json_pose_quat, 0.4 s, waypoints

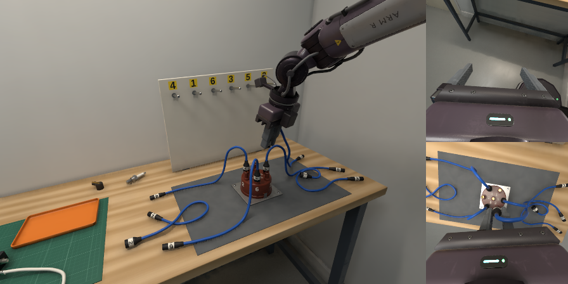R 538 -467 999, 24 -15 -96, -51 -86 1, 19. L 369 356 981, 61 -30 -73, -50 -86 -7, 110. Camera 463 91 1246, 37 -84 -40, -92 -38 -6
{"right": {"position": [0.538, -0.467, 0.999], "rotation": [0.041, 0.954, -0.263, 0.135], "gripper": 0.019}, "left": {"position": [0.369, 0.356, 0.981], "rotation": [0.064, 0.896, -0.252, 0.360], "gripper": 0.110}}

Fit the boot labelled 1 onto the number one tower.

{"right": {"position": [0.568, -0.498, 1.010], "rotation": [0.020, 0.981, -0.136, 0.138], "gripper": 0.000}, "left": {"position": [0.369, 0.355, 0.981], "rotation": [0.063, 0.896, -0.253, 0.360]}}
